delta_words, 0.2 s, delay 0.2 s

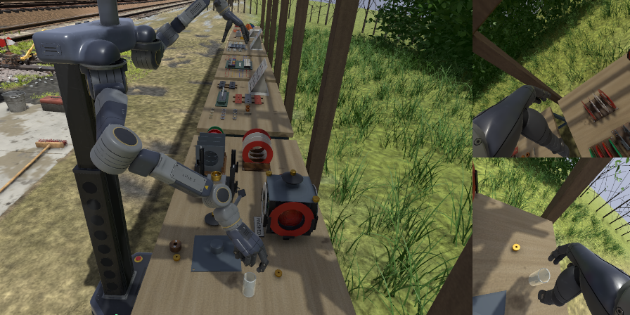R 72 724 656, 0 100 1, 86 1 -51, 63, tips 15 8 125, 24 86 126, 6 86 125, -10 40 66, -22 39 59. L 3 224 1617, 0 100 0, -100 0 2, 96, tips 15 12 123, 21 -106 124, 4 -106 125, -13 -107 122, -28 -104 102. Base. Camera 841, 2 48 87, 100 -5 0

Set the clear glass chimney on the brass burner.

R right 5 down 34 near 17 tipnear 1 close 1t500500500i500500500m500500501r500500500l500500500 L right 0 B500500500
